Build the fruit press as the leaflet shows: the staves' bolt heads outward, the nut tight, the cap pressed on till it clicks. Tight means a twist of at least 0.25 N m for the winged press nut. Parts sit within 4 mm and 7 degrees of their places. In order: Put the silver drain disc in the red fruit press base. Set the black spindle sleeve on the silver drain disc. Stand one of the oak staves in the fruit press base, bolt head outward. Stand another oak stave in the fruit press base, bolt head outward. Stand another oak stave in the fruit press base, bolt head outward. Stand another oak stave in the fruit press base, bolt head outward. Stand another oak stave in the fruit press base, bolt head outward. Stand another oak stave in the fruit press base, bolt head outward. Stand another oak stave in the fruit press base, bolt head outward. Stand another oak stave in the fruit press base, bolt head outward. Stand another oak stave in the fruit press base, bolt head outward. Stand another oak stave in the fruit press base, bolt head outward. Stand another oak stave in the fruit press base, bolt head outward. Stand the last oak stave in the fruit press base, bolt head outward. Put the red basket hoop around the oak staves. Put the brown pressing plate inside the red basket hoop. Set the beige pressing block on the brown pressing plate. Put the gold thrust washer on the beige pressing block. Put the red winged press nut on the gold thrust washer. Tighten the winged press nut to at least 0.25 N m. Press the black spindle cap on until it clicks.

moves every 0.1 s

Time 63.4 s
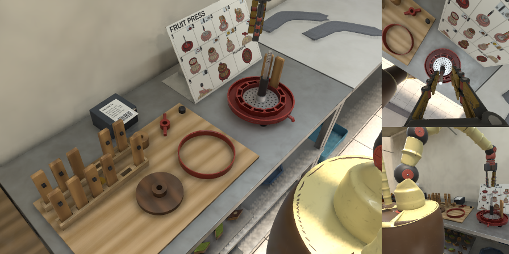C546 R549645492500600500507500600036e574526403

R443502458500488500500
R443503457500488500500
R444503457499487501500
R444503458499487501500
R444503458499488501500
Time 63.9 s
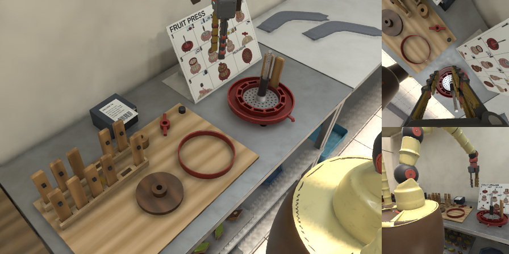C546 R519647470501600501484500599036e562522392

R443503458499488501500
R443503458500487501500
R444503458500487501500
R444503458499488501500
R444504459499488501500
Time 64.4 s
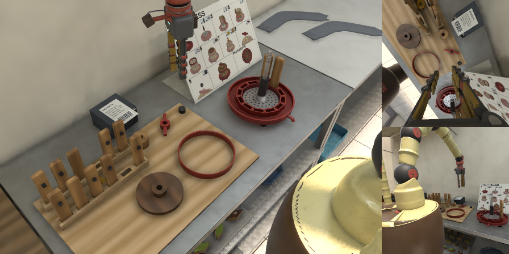C546 R492649450501600501464500593036e549523383

R444505459499488501500
R444504460499488501500
R444504459500488501500
R444505459500487501500
R445506459499487501500
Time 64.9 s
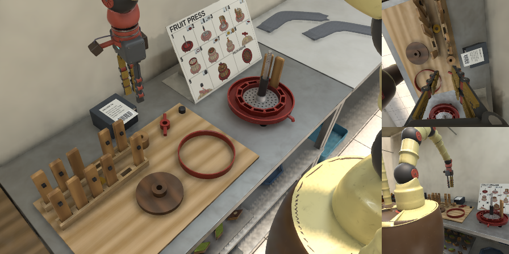C546 R459652426501600501442500582036e534527376

R445507460499488501500
R445509460500488501500
R445511460500490501500
R445512460499492501500
R450515463499495502500
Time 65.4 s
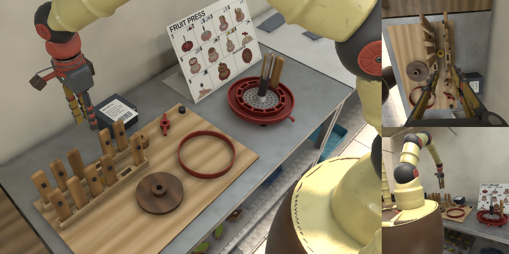C546 R432658407502600500429501571036e516539369

R457518469500497502500
R472519479
R486517489
R496511496
hold
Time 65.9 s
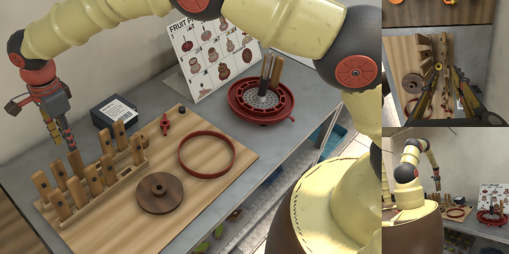C546 R418667397501600500427500569036e506548365

hold
hold
hold
R501499500
hold
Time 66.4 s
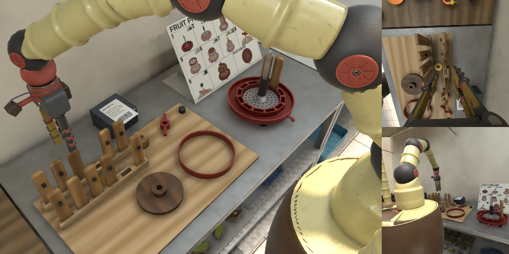C546 R418667397500600500427500569036e506549365

R503499501
R504498502
hold
R502498500
hold
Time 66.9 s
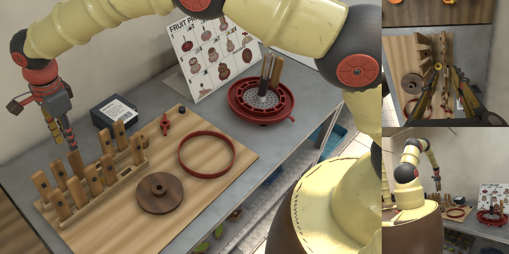C546 R418667398500600500427500569036e506548366

hold
R502505500500499500500
R502513500500498500500
R502524500500498500500
R501528500500498500500
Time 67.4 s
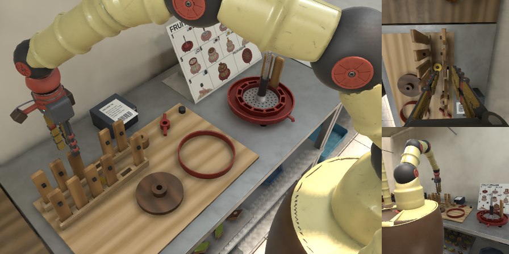C546 R418675398500600500426500567036e504552366

R502524500
R502515499500500501472
R502506499
R503501499
hold
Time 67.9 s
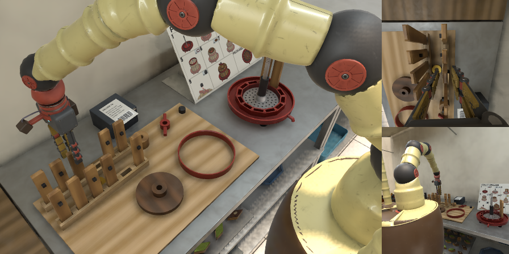C546 R418682398500600500426500567031e502556367

hold
hold
hold
hold
hold
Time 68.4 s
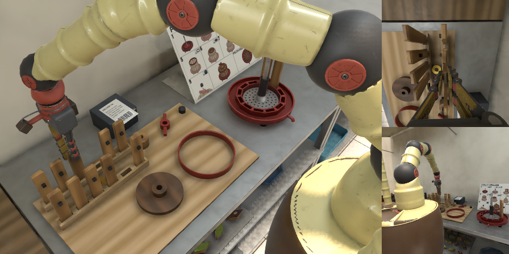C546 R418682398500600500426500567011e502556367

R502498500500500500495
R502497500
R502491500
R501483500
R501469500
R502456500
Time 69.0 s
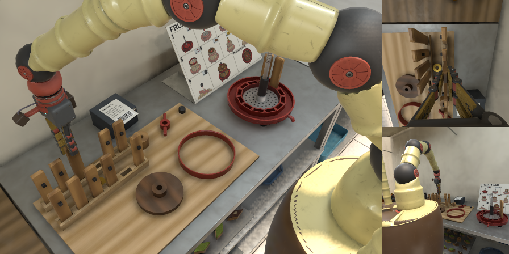C546 R418673398500600500426500567011e504553366

R504441502500501500500
R508435505500502500500
R515435510500504499500
R522442516499505499500
R531457524499505499500
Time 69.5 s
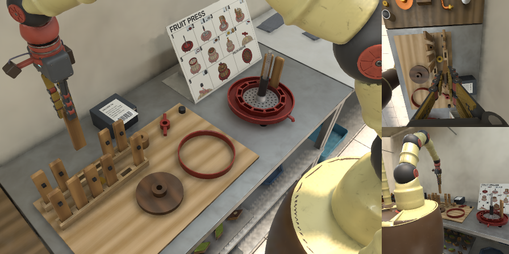C546 R425643403499600500430499571011e515536365

R539473530500505499500
R548488536500506499500
R552495539500507500500
R555498541500507500500
R556498541500506499500
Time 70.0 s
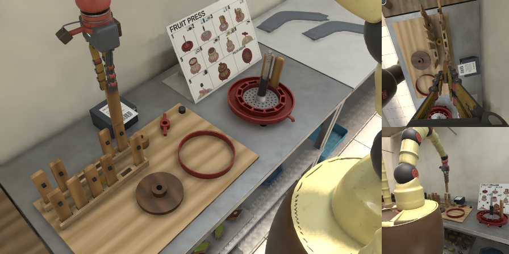C546 R450639423499600500438500578011e530526371

R556498541501506499500
R556499541501506499500
R555498541501506499500
R555498541500507499500
R555499541500507499500
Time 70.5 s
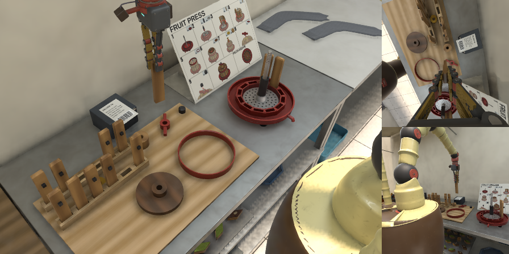C546 R476639442500600500446500584011e544521379

R556500541500506499500
R556500541501506500500
R555499541501507500500
R555500541501507499500
R555501541501506499500
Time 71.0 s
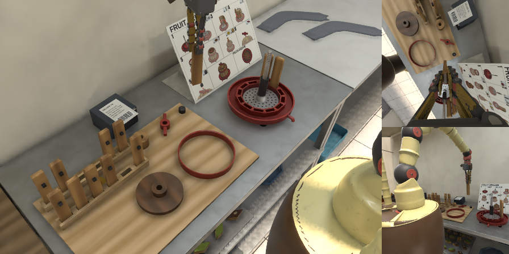C546 R507640466500600499458500591011e556521388

R555504541501506499500
R555505541500506499500
R555507541500506499500
R554509541501506500500
R553513540501506500500
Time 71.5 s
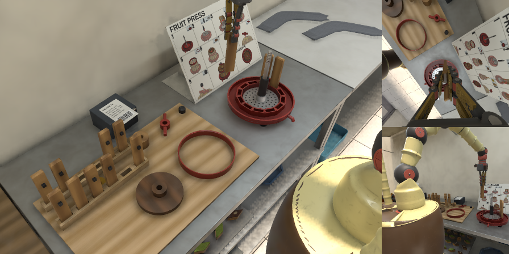C546 R535644489499600499468501595011e567526400

R552516538501505499500
R550523537501503499500
R546530534501502499500
R535536526
R523538517
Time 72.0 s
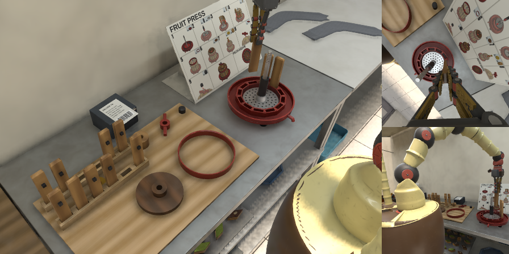C546 R558660506500600498473502596011e575538416

R511532507
R502521500
R499508498
R499502497501500500500
hold
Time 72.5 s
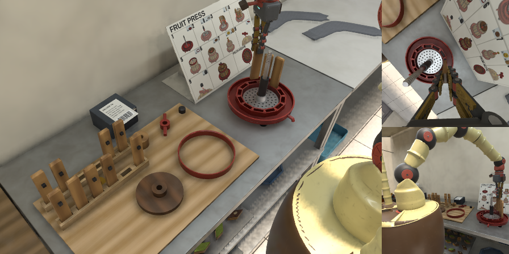C546 R560668508500600500473500596011e576543419

hold
hold
hold
hold
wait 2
R499498498
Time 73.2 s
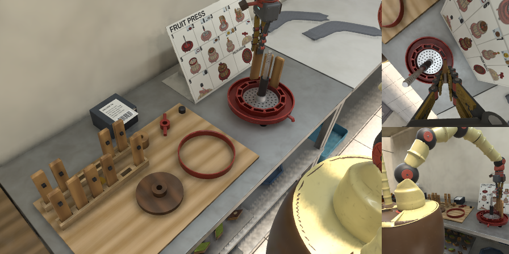C546 R560668508500600500473500596011e576543420

R498498497
hold
R499497497
hold
hold
R500499498
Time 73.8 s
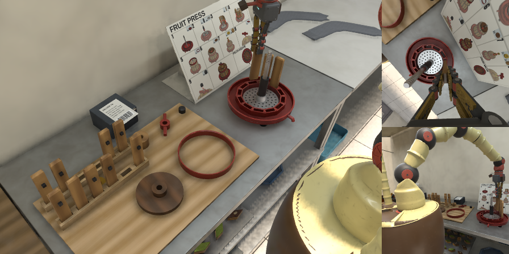C546 R560668507500600500473500596011e576543419

R500501499
R500502498
R500503498
R500503498
R500503498
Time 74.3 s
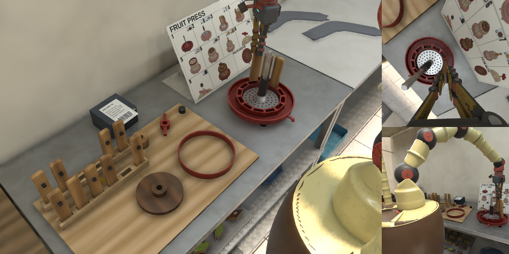C546 R560670507500600500473500596011e576544420

R500503499
R500503499
R500503499
R500503499
R500503498
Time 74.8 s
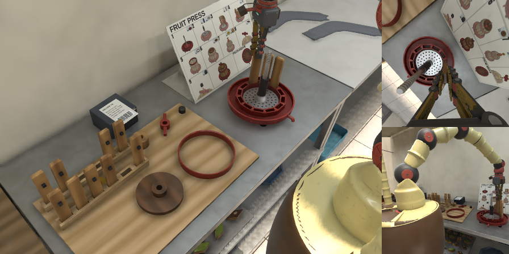C546 R560673507500600500473500596011e576546421

R500503498
R500503498
R500503498
R500503498
R500503498
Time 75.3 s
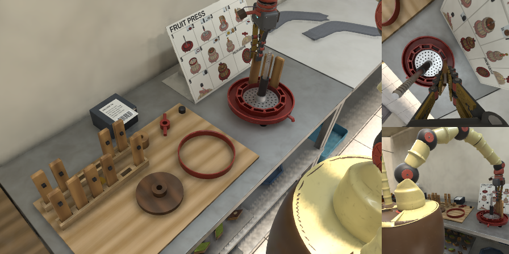C546 R560675507500600500473500596011e575547421

R500503498
R500504498
R500503498
R500501498
hold
hold
